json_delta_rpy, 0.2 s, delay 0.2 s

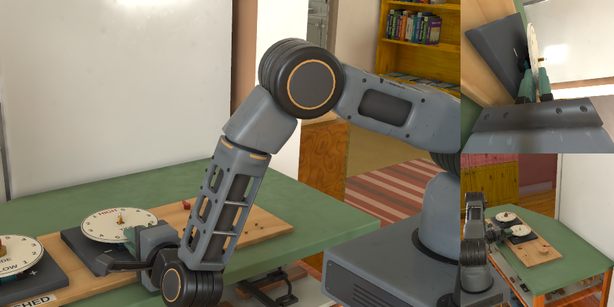R 429 391 55, 100 -5 -2, 2 0 100, 9. Base. Camera -388 815 523, 75 -57 -33, -60 -80 2

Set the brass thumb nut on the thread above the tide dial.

{"arm": {"position": {"x": -19.0, "y": -2.2, "z": 2.2}, "rotation": {"roll": -1.4, "pitch": 4.0, "yaw": 3.5}, "grip": 0.53}}
